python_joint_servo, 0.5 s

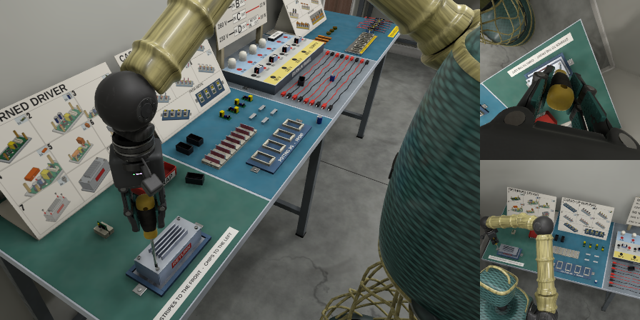R joints 125 -8 64 95 -52 -61 132, 564 313 221, -1 1 -100, 74 67 0, 31. Torso joints 636. Base. Camera 197 647 726, 37 -69 -62, -87 -49 3
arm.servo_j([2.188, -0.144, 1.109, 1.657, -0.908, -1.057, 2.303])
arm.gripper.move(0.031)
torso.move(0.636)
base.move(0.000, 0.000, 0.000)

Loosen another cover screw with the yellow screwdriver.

arm.servo_j([2.187, -0.144, 1.103, 1.665, -0.911, -1.048, 2.304])
arm.gripper.move(0.025)
